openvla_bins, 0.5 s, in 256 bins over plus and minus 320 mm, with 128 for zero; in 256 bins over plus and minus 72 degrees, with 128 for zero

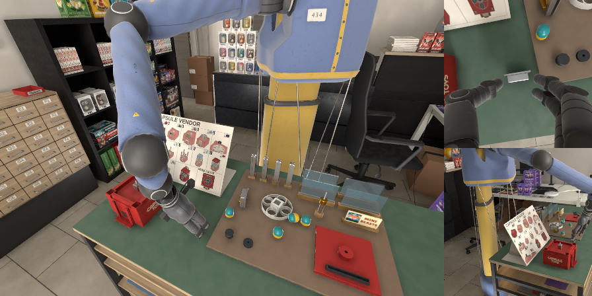R -105 245 674, 19 62 76, 78 37 -50, 59, tips 0 -42 176, 15 40 178, -15 40 178. Base. Camera 650, -2 -84 -55

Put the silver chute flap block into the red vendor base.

128 132 131 128 127 128 99 128 128 128 128 128 128 128 128 128 128 128 128
